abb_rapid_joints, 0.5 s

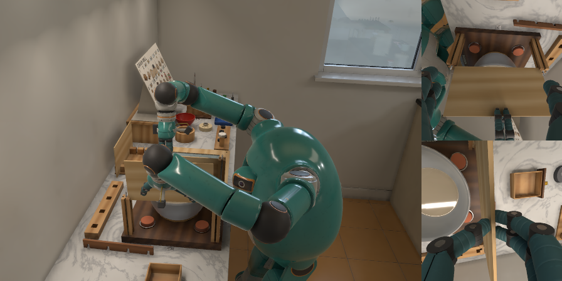R joints 116 38 -62 85 113 -96 0, 416 39 1190, 0 21 -98, 20 96 20, 0, tips 0 -8 145, 12 8 146, -12 7 146. L joints 102 83 -67 93 -41 90 29, 420 218 1191, -12 -55 -82, 98 -21 0, 126, tips 0 75 145, 12 -74 146, -12 -74 147. Torso joints 479. Base. Camera 442 1151 1847, -13 -88 -46, -99 13 3
T_ROB_R: MoveAbsJ [115.5,37.9,-61.9,84.9,112.6,-96.1,-0.1], vmax, fine, tool0;
T_ROB_R: g_MoveTo 0.0;
T_ROB_R: Set_thumb [0.0,-8.2,144.5];
T_ROB_R: Set_index [11.5,7.6,145.9];
T_ROB_R: Set_middle [-11.5,7.2,146.2];
T_ROB_L: MoveAbsJ [102.1,83.0,-67.5,93.1,-40.8,90.2,29.0], vmax, fine, tool0;
T_ROB_L: g_MoveTo 126.1;
T_ROB_L: Set_thumb [0.0,75.4,145.2];
T_ROB_L: Set_index [11.5,-74.2,146.4];
T_ROB_L: Set_middle [-11.5,-73.6,146.6];
Set_torso [478.7];
Set_base [0.0,0.0,0.0];

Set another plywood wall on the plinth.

T_ROB_R: MoveAbsJ [115.1,38.6,-62.4,89.3,110.5,-94.4,2.3], vmax, fine, tool0;
T_ROB_R: Set_thumb [0.0,20.0,126.5];
T_ROB_R: Set_index [11.5,-15.2,133.1];
T_ROB_R: Set_middle [-11.5,-16.6,132.5];
T_ROB_L: Set_thumb [0.0,75.6,145.8];
T_ROB_L: Set_index [11.5,-74.3,146.3];
T_ROB_L: Set_middle [-11.5,-74.2,146.6];
